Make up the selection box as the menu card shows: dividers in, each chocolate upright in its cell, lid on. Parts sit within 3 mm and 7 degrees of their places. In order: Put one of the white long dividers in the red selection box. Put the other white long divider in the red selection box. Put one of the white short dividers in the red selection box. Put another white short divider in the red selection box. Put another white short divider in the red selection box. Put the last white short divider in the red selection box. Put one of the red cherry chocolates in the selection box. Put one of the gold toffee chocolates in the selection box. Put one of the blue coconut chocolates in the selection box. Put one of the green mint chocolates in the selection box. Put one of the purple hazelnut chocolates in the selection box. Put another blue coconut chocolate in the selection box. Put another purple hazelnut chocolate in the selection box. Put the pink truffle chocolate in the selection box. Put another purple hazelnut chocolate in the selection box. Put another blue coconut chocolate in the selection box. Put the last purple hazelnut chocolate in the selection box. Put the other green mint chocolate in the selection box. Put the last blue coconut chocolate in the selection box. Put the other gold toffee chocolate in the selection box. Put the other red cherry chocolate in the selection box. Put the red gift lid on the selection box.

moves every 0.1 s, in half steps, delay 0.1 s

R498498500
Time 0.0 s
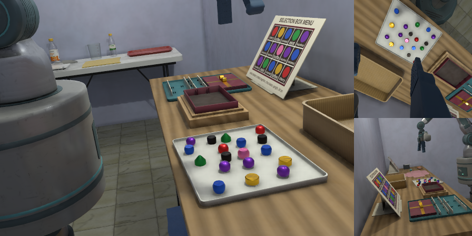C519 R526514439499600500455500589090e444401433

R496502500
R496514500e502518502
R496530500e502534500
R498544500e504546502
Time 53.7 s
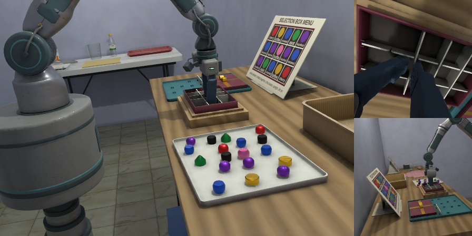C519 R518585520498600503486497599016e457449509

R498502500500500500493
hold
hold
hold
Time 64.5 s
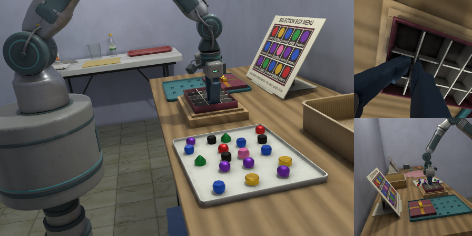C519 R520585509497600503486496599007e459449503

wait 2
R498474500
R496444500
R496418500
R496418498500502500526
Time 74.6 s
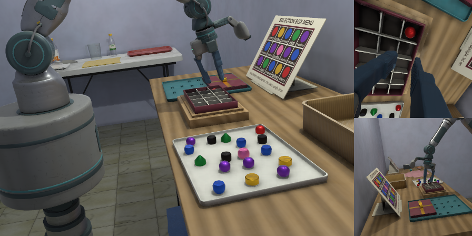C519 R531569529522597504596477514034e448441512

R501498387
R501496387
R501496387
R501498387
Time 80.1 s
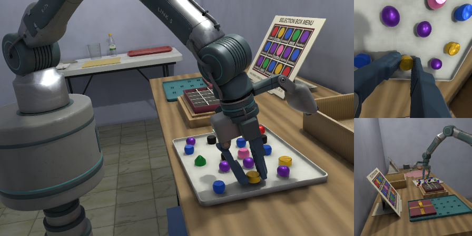C519 R533588402522597503596478514026e457469446

R497404532
R496416563
R494440587
R494468607
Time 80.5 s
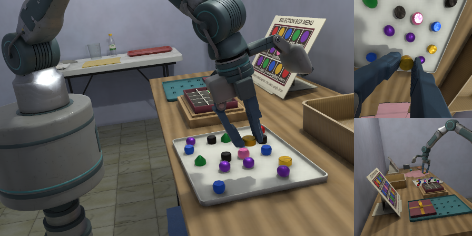C519 R533570414522597502596477514026e451455456

R495486613502500500500
R495496615
R495498615
R493496615
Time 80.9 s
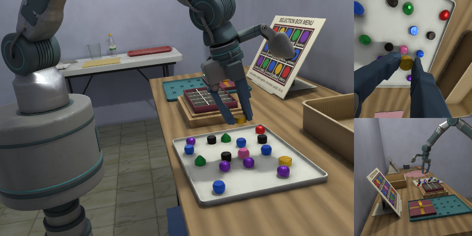C519 R533568434523597502596477513026e450449465

R493496615
R495498615
R495498617
R495498617
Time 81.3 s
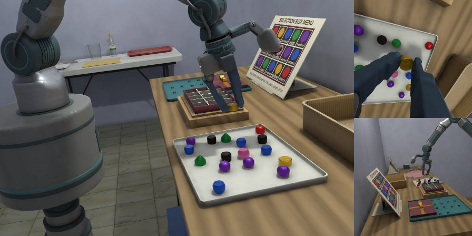C519 R532569458522597502596477513026e449443477

R493496615
R493496615
R495496615
R493498617
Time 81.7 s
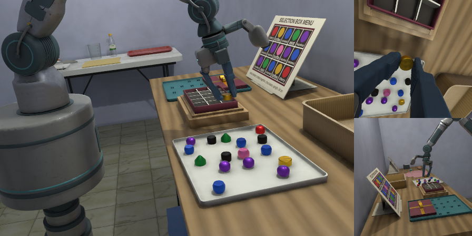C519 R532568482523597502596477513026e448440489

R495498615
R495496615
R495496615
R493496617502500500500
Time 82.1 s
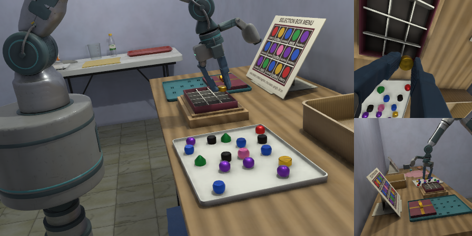C519 R531568506522597502596477514026e448440500

R493498617
R495500615
R494506607
R495520575
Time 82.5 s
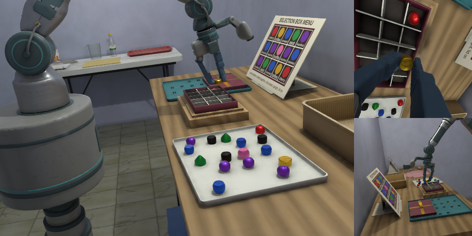C519 R531569530523597502597477513026e448441511

R496532539
R497524512
R498508502
hold
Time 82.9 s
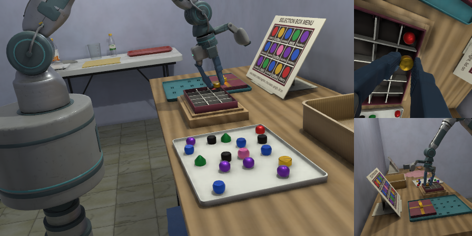C519 R531574538522597503596477513026e451444517

hold
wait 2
R498506500
R498512500
R500516500
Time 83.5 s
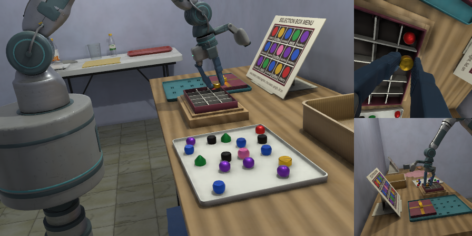C519 R531575538522597503596477513026e451444517

R500514500
hold
R496500500500500500510
hold
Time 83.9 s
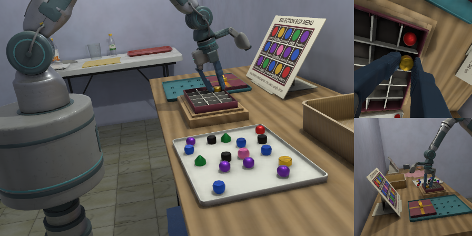C519 R531578538522597503596477513026e453446517

hold
hold
hold
R498498500500500500492
hold
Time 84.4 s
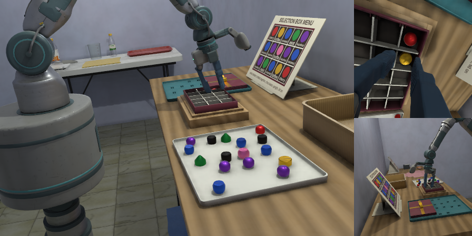C519 R531578538522597503597478513036e453446517

hold
hold
hold
R500472496
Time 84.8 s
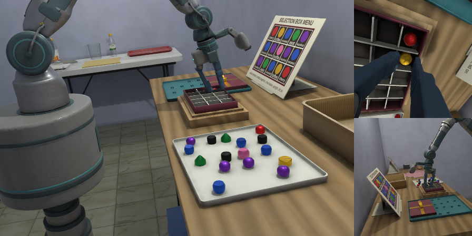C519 R531578538522597503597478513028e453446517

R499450488
R502448456
R502466419500500500504
R506482393
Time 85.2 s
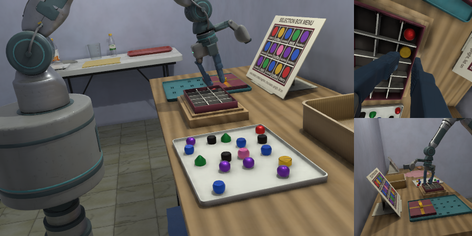C519 R531571534522597503596477513028e449442514

R505492385
R505498385
R507498385
R505496385
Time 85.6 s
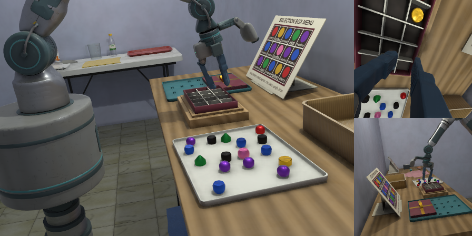C519 R532569511522597503597477513032e448440503

R505496385
R505498387
R505498387
R505498385
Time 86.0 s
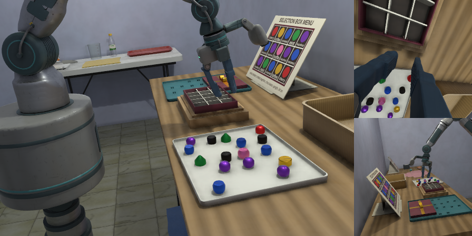C519 R534569487522597504597478513032e449441492

R505496385
R503502387
R503510391
R503536405
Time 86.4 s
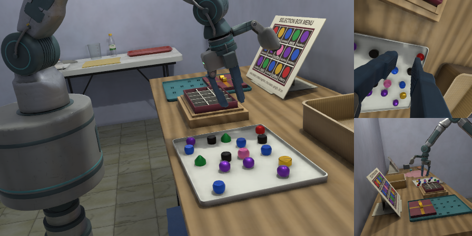C519 R535569463522597504597478513032e451444480

R503562425
R502568456
R498554482
R498528498
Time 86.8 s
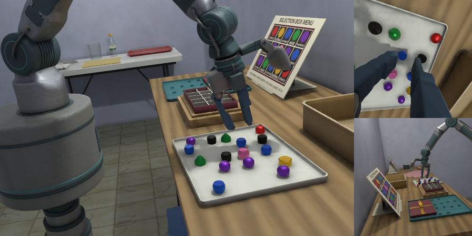C519 R536580447522598504597478513032e456452471

hold
hold
R496496500
R496500500
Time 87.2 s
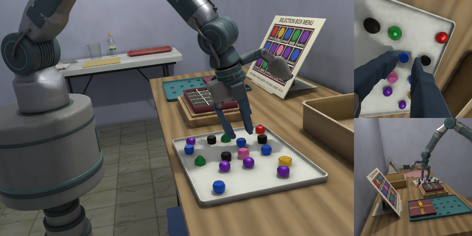C519 R536584447522597503597478513032e458454470

R496516500
R496532500
R496534500
R496524500
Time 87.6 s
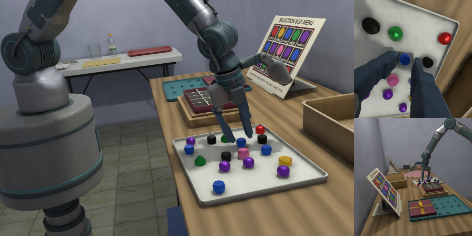C519 R535588447522597503597478513032e459456469

R496512500
hold
hold
R498498500500500500489
